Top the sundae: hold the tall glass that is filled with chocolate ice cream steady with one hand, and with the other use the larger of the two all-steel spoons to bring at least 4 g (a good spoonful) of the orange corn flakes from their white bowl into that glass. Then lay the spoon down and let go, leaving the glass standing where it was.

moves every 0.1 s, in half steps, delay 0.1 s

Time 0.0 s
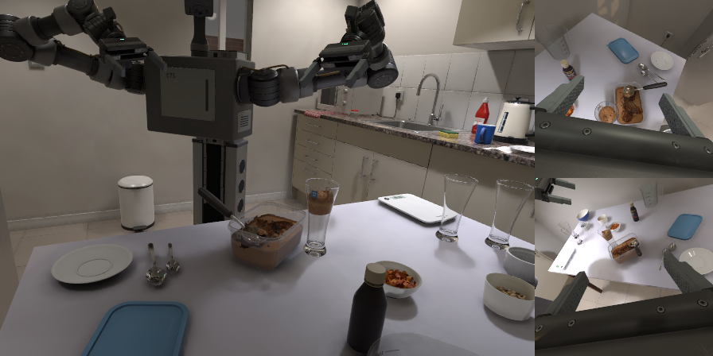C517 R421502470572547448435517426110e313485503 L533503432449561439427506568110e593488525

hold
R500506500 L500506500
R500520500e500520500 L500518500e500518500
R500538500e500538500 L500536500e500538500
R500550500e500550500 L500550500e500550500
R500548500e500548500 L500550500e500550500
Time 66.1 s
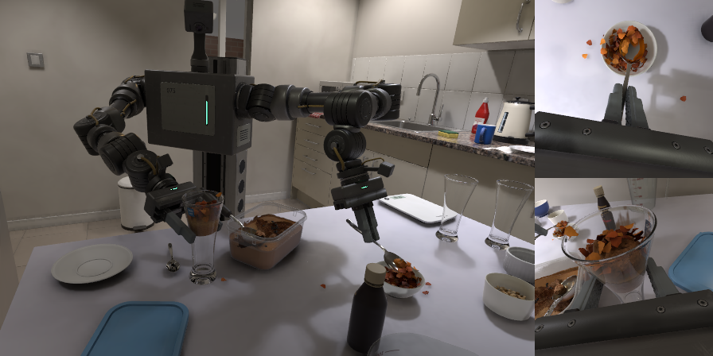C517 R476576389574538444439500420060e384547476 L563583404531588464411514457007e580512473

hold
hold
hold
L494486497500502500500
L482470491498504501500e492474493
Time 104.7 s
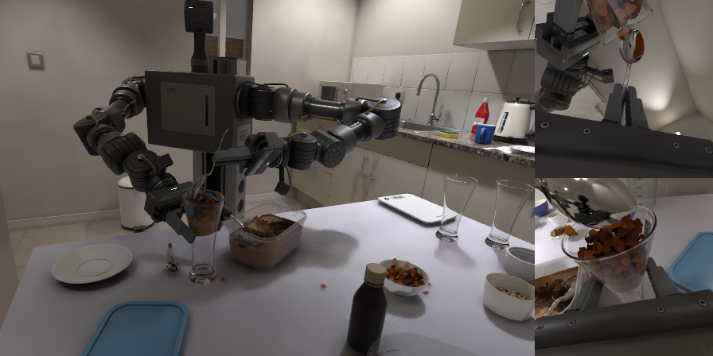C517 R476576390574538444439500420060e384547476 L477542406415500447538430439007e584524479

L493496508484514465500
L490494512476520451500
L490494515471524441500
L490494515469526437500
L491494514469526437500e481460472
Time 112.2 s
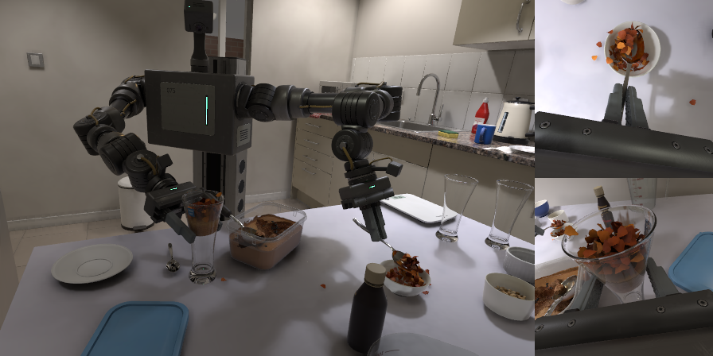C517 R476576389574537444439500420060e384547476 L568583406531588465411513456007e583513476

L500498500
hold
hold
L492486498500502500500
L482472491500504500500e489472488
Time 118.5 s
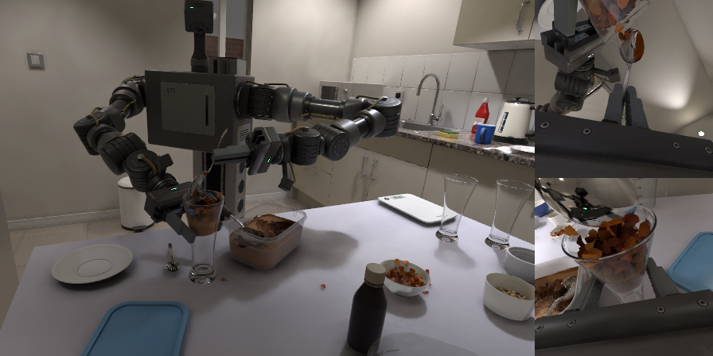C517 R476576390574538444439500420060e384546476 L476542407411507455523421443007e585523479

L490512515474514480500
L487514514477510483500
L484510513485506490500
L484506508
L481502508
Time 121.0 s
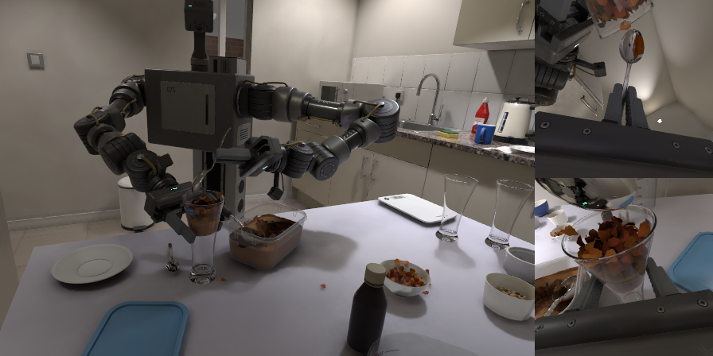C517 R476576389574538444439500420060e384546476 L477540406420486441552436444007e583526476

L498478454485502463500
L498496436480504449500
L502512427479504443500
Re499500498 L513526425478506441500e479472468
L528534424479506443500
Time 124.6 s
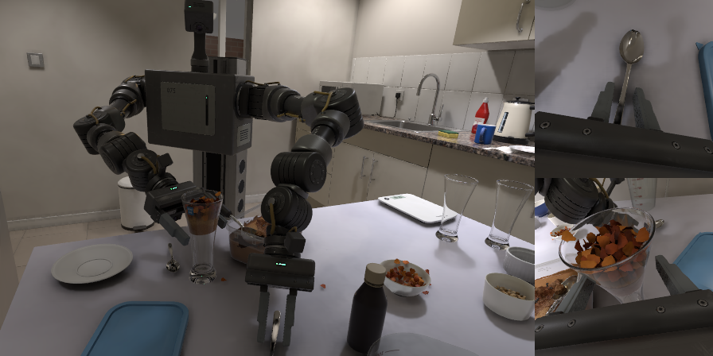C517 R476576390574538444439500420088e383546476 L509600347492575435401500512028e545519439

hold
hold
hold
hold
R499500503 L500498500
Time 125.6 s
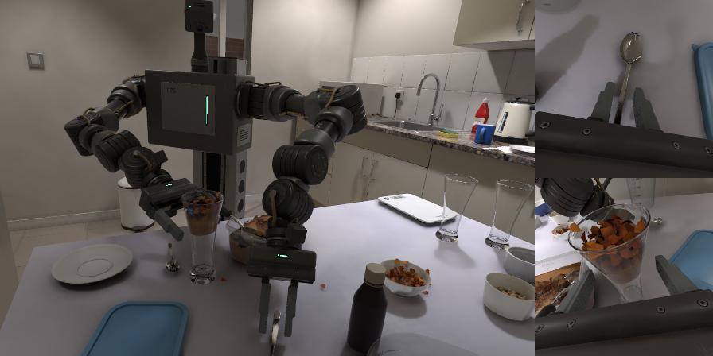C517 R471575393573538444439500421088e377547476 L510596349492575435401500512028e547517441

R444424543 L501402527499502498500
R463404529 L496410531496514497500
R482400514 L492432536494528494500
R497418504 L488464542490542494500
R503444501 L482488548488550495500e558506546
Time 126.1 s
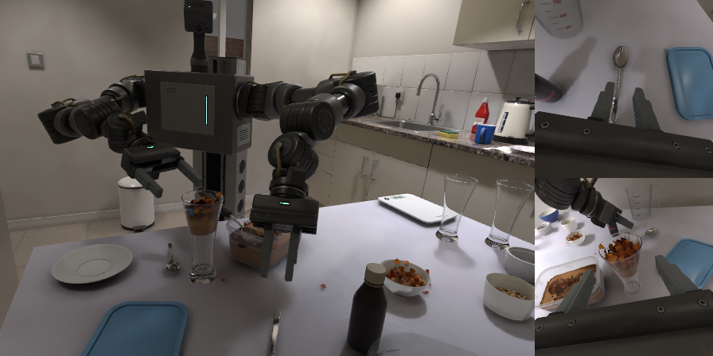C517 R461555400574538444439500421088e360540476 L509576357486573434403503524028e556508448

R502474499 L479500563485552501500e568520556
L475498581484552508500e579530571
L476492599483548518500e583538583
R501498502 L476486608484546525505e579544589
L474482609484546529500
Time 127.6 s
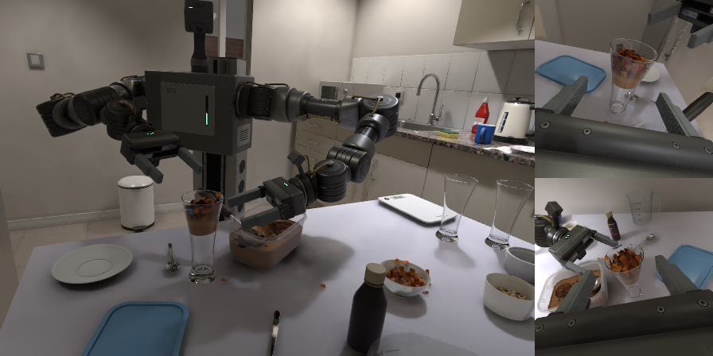C517 R462550400574538444439500420088e360535475 L489567396409526468467500594100e580522472

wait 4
L500500500
hold
hold
L489502497
L477504494
L453508489
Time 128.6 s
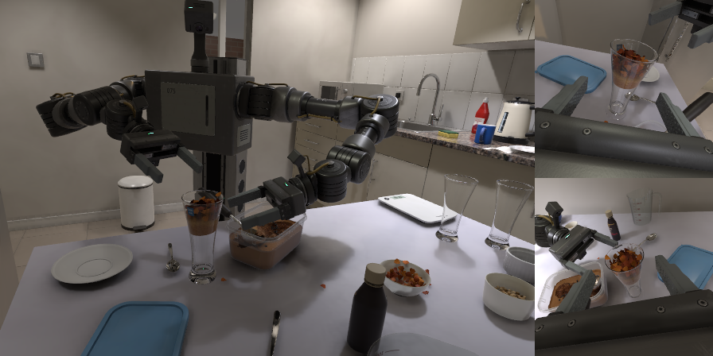C517 R462550400574538444439500420088e360535475 L488567395409526468467500594100e580522471

L437510484
L430512483
L434510483
L444508484
L454506486
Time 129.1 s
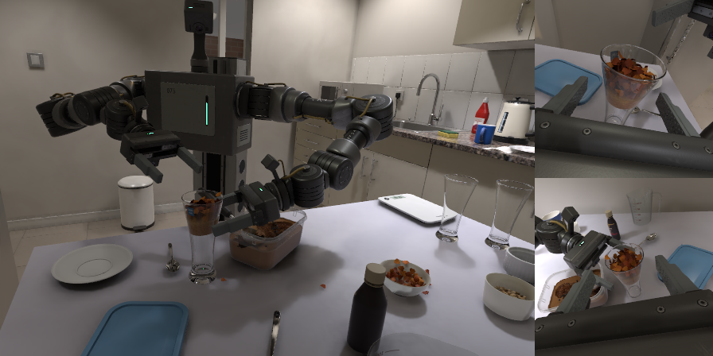C517 R462550400574538444439500421088e360535475 L474570392409526468467500594100e572522461

L468506490
L481504494
L492502498
L497500499
hold
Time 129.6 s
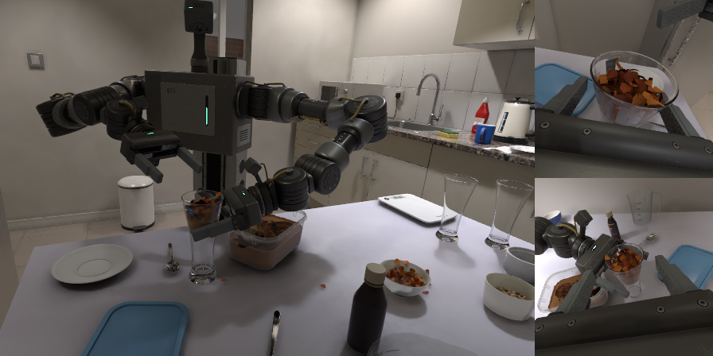C517 R462550400574538444439500420088e360535475 L467571389409526468467500594100e567523456

L500498500500500500460
L500500500500500500460
L498500501500500500460
L498500501500500500460
L498498501500500500460
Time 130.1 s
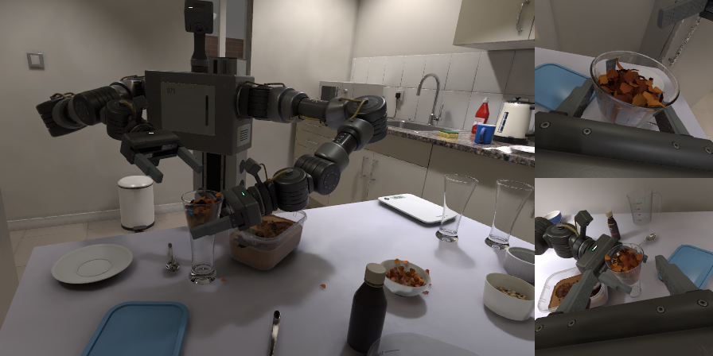C517 R462550400574538444439500420088e360535475 L467571389409526468466500594074e567523456

L500500500500500500460
L500500500500500500490
L500500500500500500490
L500500500500500500490
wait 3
L500498500
L500494500
L500490500
L500482500
L498478501
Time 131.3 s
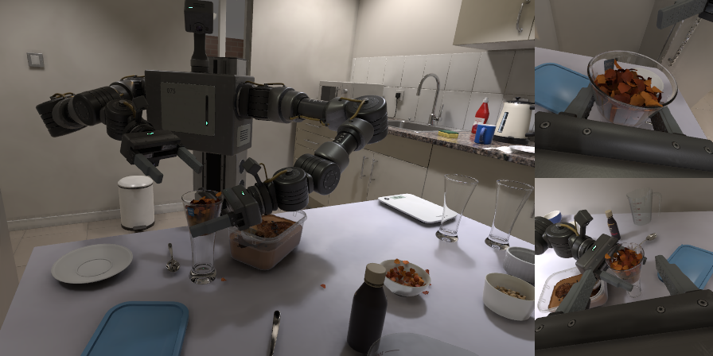C517 R462550400574538444439500420088e360535475 L467571389409526468466500594068e567523456

L499480503
L499484503
L500490500
hold
hold
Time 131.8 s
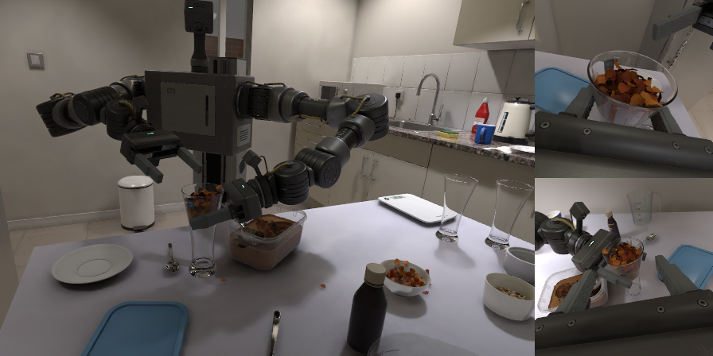C517 R462550400574538444439500420088e360535475 L467567389409526468466500594068e568522457

hold
L509498500
L520498496
L539498488
L554496483500502500500
L563498478
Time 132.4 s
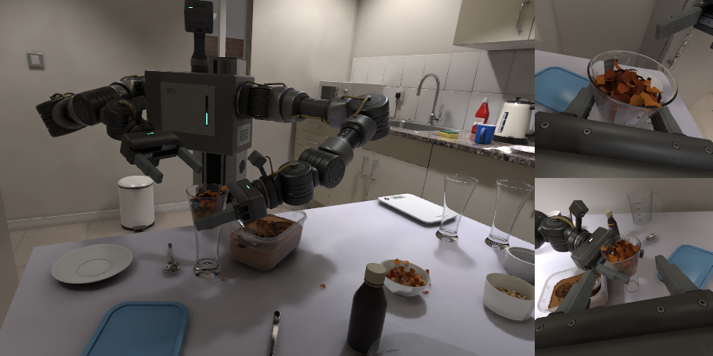C517 R462550400574538444439500420088e360535475 L471567388409526468467500594068e569522458

L566496479
L568498480
L569496481
L569496484498502501500
L570496488
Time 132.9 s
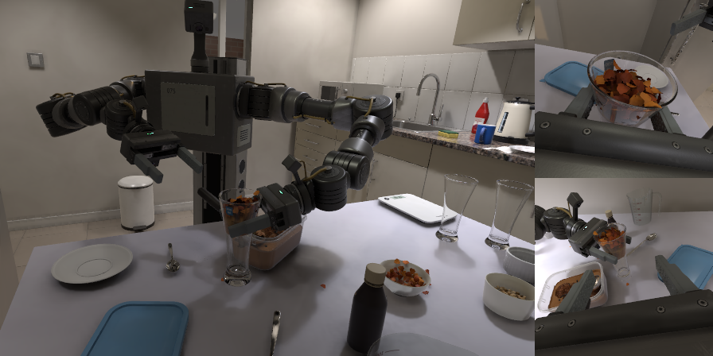C517 R462550400574538444439500420088e360535475 L487567383409526469468500595068e573523462

L570498492500502500500
L572498498
L569498506
L569498515
L566498526500502500500
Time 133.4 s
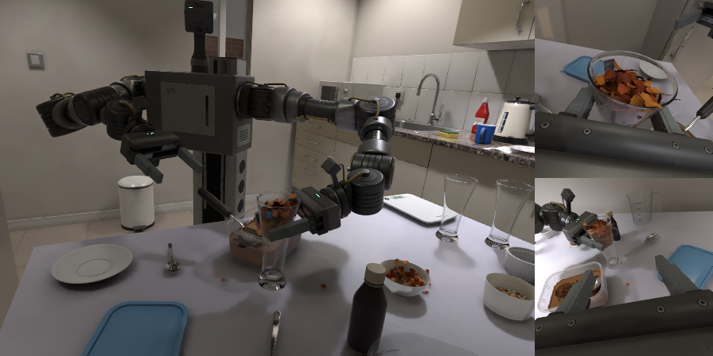C517 R462550400574538444439500420088e360535475 L505567382408526470469500595068e577523467

L562496535
L554496546
L548498552
L544498558500502500500
L541496560
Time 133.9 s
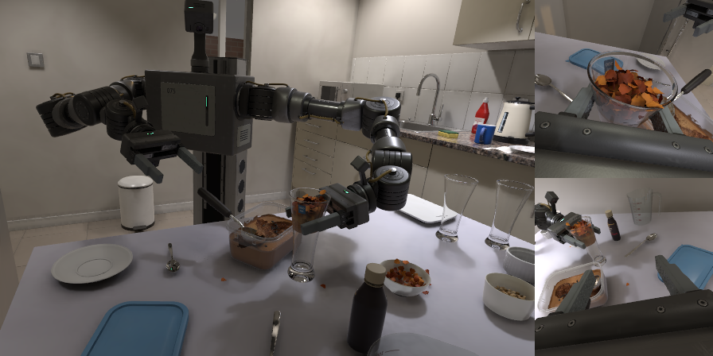C517 R462550400574538444439500420088e360535475 L519567390408526470469500595068e584524478

L537496562
L534498564500502500500
L531498567
L528498569
L521498570500502500500
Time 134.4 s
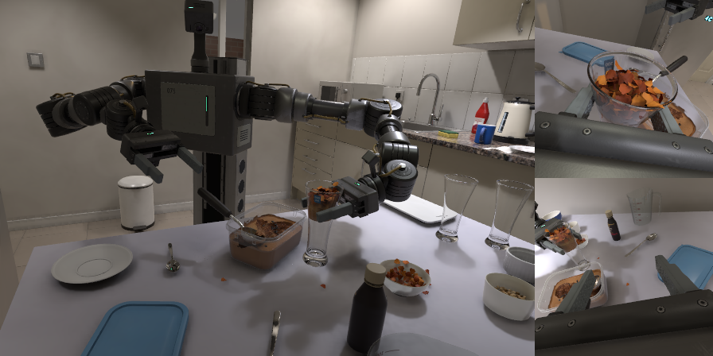C517 R462550400574538444439500420088e360535475 L528567406408526472471500596068e590525493

L516498569
L508506557e511506551
L499512541500502500500e506508533
L494516523
L494516510
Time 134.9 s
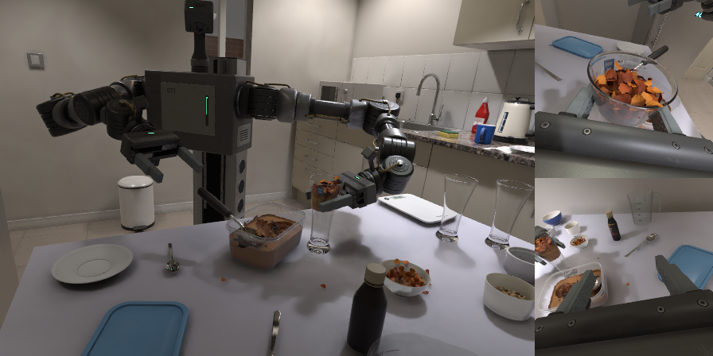C517 R462550400574538444439500420088e360535475 L532568420407526472471500596068e594527507

L497512504
L498506501
hold
hold
hold
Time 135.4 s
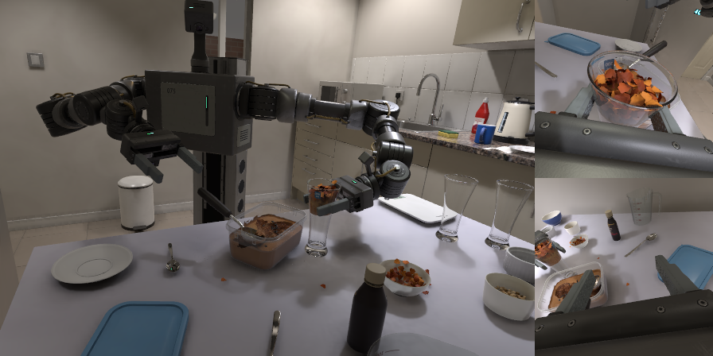C517 R462550400574538444439500420088e360535475 L531571421407526473472500596068e594527507

L500500500500500500532
hold
hold
hold
hold
hold
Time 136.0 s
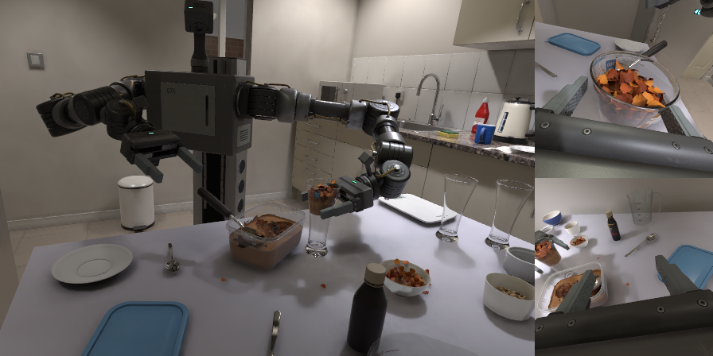C517 R462550400574538444439500420088e360535475 L531571421407526473472500596100e594527507

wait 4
L504498503
L512498505
L525496509
L541494512
L556486516
L564478518
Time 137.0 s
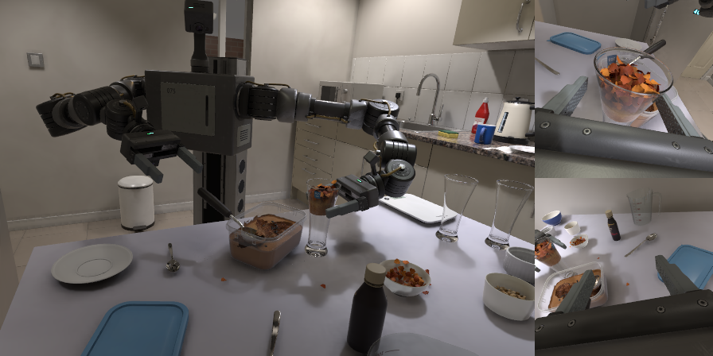C517 R462550400574538444439500420088e360535475 L535571423407526473472500596100e594526509

L569468520
L569456520
L569448520
L565446520
L554454517
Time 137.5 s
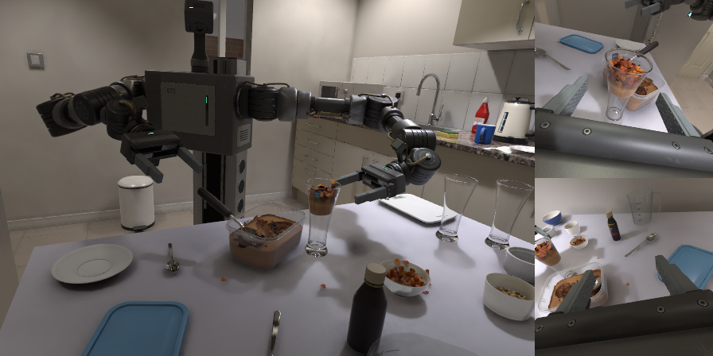C517 R462550400574538444439500420088e360535475 L552562428407526473472500596100e595521514

L540466511
L521480505
hold
hold
hold
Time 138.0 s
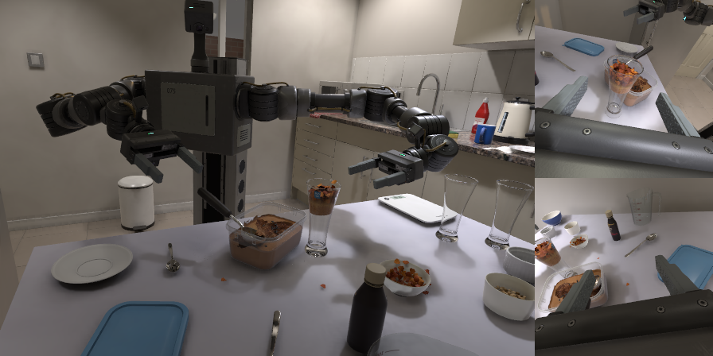C517 R462550400574538444439500420088e360535475 L561555430407526473472500596100e595516515

hold
hold
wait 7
L501498502
hold
hold
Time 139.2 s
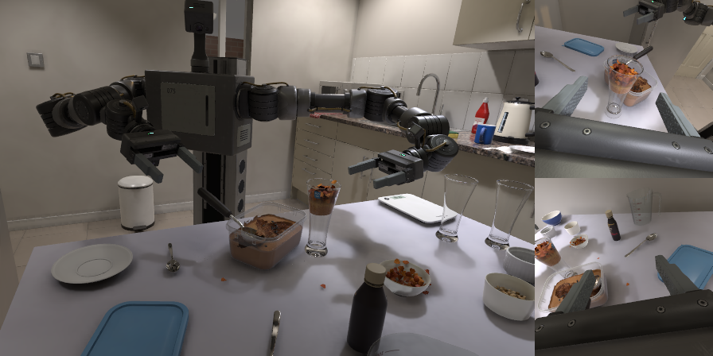C517 R462550400574538444439500420088e360535475 L561555430407526473472500596100e595516515

done
